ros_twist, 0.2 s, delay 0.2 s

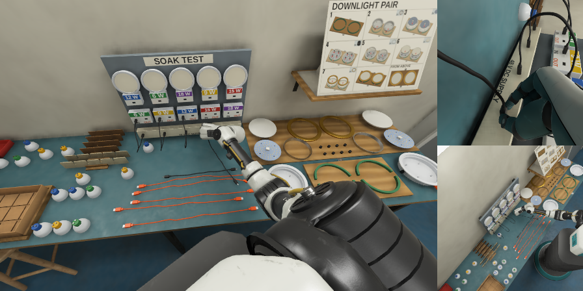R 610 -382 58, 71 -40 -58, 49 87 1, 1, tips 16 37 124, 16 59 125, 7 45 63, -10 43 56, -22 42 51. Base. Head -36 50. Camera 55 -50 717, 52 -38 -77, -59 -81 0

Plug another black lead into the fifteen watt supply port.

twist: {linear: {x: 0.000, y: 0.000, z: 0.000}, angular: {x: 0.01, y: 0.00, z: -0.02}}
gripper: {position: 0.000}
thumb: {thumb_x: -0.002, thumb_y: 0.014, thumb_z: -0.007}
index: {index_x: 0.001, index_y: -0.020, index_z: -0.006}
middle: {middle_x: 0.000, middle_y: 0.000, middle_z: 0.000}
ring: {ring_x: 0.000, ring_y: 0.000, ring_z: 0.000}
little: {little_x: 0.000, little_y: 0.000, little_z: 0.000}
cmd_vel: {linear: {x: 0.000, y: 0.000}, angular: {z: 0.00}}
head: {pan: 0.00, tilt: 0.00}
